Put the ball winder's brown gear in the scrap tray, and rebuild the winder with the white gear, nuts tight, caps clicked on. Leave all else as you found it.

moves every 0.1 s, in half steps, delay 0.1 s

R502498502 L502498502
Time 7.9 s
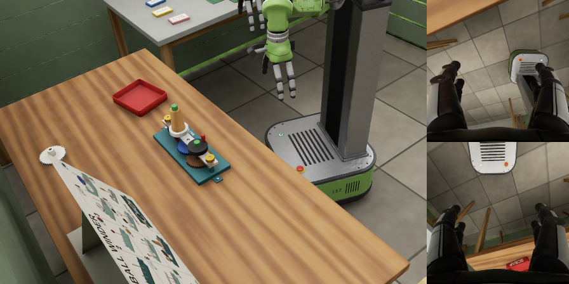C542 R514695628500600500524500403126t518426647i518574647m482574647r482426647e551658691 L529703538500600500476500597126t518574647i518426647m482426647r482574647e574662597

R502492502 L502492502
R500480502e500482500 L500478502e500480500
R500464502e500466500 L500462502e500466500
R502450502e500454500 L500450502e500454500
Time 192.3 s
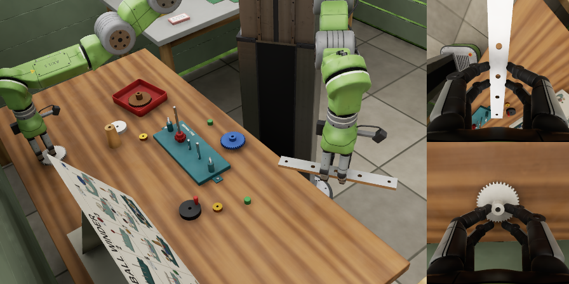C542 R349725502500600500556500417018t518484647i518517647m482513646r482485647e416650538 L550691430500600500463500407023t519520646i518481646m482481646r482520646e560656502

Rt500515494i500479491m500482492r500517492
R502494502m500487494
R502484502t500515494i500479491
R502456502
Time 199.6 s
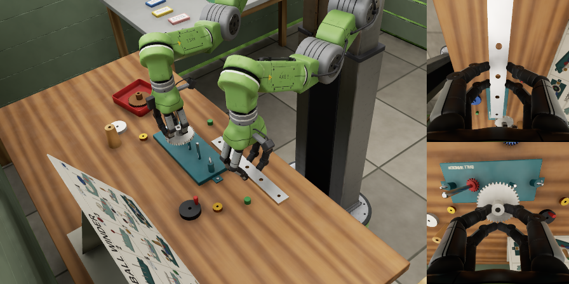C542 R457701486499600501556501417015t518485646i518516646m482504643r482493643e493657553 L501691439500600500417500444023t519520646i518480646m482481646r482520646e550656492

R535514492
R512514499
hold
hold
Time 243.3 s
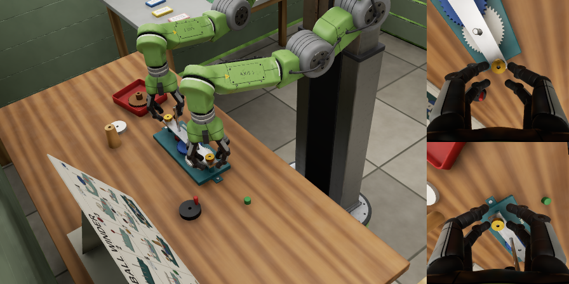C542 R443714526501600500598499518029t518477647i518523647m482523647r482477647e497663580 L477714470500600500598500518031t518524647i518477647m482478646r482522646e546658503

R487498491498376502500 L517498512500376500500
R489498489500376502500 L516498514500376500500e513492509
R493498487500376500500 L512498517500376500500
R494498483500376500500 L508500519500376500500
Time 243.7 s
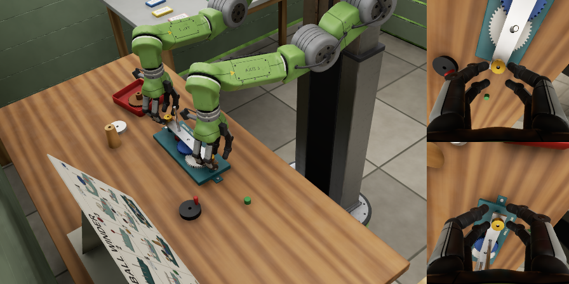C542 R440714523500600500539500592029t518477647i518523647m482523647r482477647e494658577 L480714473500600500539500592031t518524647i518477647m482477646r482523646e550655505

R498498482498376500500 L504500520500376500500
R502498482498376500500 L500498520500376500500
R508498483498378500500 L496498519500378500500
R513498487498380502500 L492498517500380500500
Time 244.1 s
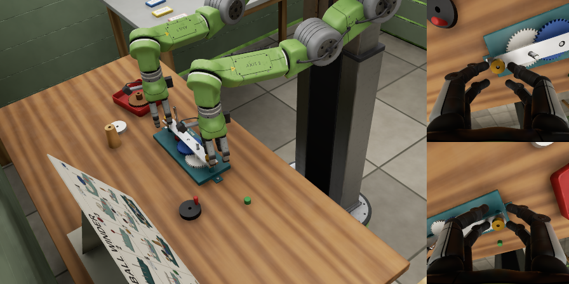C542 R440714519501600500455500589029t518477647i518523647m482523647r482477647e493654574 L480714476500600500455500589031t518524647i518477647m482477646r482523646e551651507

R511498491498402502500 L493500513500402500500
R508500495500438500500 L495498509500436500500
R504500498500470500500t500505500i500495500m500494500r500506500 L498498504500468500500t500494499i500505500m500504500r500495500
R502498500500488500500
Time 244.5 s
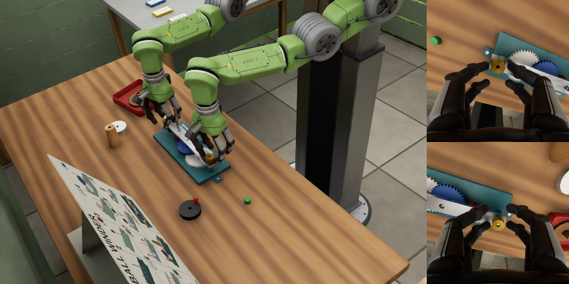C542 R441714518500600500418500558029t518477647i518523647m482523647r482478647e494653574 L478714478500600500418500557031t518523647i518477647m482477646r482523646e550648507

Rt500505500i500495500m500494500r500506500 Lt500494500i500505500m500504500
Rt500505500i500495500m500494500r500501500 Lt500495500i500505500m500504500r500495500
Rt500503499i500496499m500495498r500506498 Lt500501500i500501500m500504500
Rt500506497i500490496m500488495r500513495 Lt500499499i500502499m500501500r500499500
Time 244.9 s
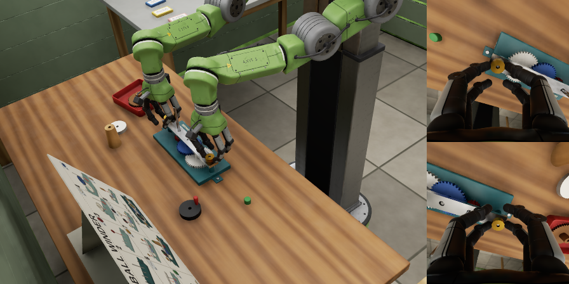C542 R441714517500600500417500555016t518484647i518516647m482519648r482481648e494653574 L478714478500600500417500555021t518518647i518481647m482482646r482517646e550648507

Rt500511495i500484493m500480491r500521491 Lt500492497i500511496m500507497r500493497
Rt500512494i500482491m500477489r500525489 Lt500486495i500519493m500515494r500485494
R502498502500504500500i500488494 L502500502500504500500t500482493i500524490m500520491r500480491
R498498504500524500500t500503499i500496498m500481492r500520492 L504498500500524500500m500515493e502510500
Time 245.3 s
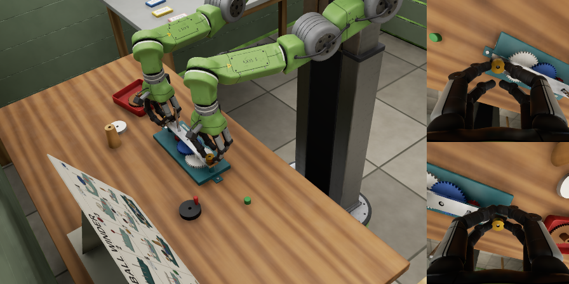C542 R441714518500600500417500556000t518493642i518504641m482517646r482483647e494653574 L478714478500600500417500556019t518517646i518482646m482494642r482506642e550648507

R497496506500550500500t500495502i500506503m500491497r500510497 L508498497500550500500t500482493i500524490m500511495
R493496511500584500500t500492503i500510504m500496499r500505498e496506502 L511498491500584500500t500483493i500525489e500506500
R491498515500610500500t500494502 L511498487500608500500
R496498519500622500500t500502499i500498499m500487495r500514495 L508498483500622502500
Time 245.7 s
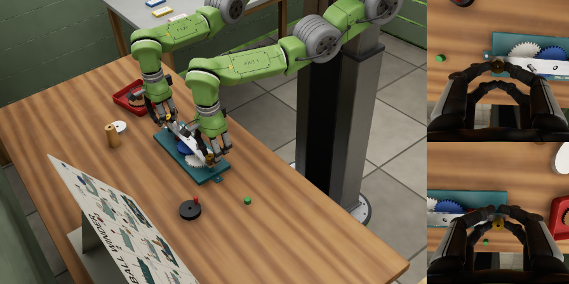C542 R440714519500600500457500590010t518486645i518512645m482519647r482482647e493655575 L480714476501600500457500590018t518516646i518482646m482494642r482505642e551650507

R498498520500624500500t500510496i500486494m500478491r500522491 L504498481500624502500
R502498520500624500500t500511495i500483492m500476489r500525489 L500498482500624500500
R506498519502624500500i500489495m500477490 L496498482500624500500
R510498517502624500500t500503499i500496498m500481492r500520492 L492498485500624500500
